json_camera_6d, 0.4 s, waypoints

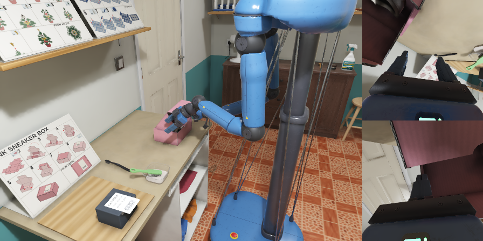R 31 -56 1591, -88 -7 48, -47 39 -80, 2. L -72 28 1365, -73 53 44, 3 66 -75, 71. Base. Camera 807, -3 -89 -46
{"right": {"position": [0.031, -0.056, 1.591], "rotation": [0.132, 0.919, 0.372, -0.465, 0.389, -0.795], "gripper": 0.002}, "left": {"position": [-0.072, 0.028, 1.365], "rotation": [0.688, 0.533, 0.493, 0.031, 0.658, -0.753], "gripper": 0.071}, "base": [0.000, 0.000, 0.000]}

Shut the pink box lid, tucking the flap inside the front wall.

{"right": {"position": [0.031, -0.056, 1.591], "rotation": [0.126, 0.918, 0.375, -0.467, 0.388, -0.794], "gripper": 0.000}, "left": {"position": [-0.108, 0.007, 1.386], "rotation": [0.906, 0.290, 0.307, -0.031, 0.771, -0.636], "gripper": 0.079}, "base": [0.000, 0.000, 0.000]}
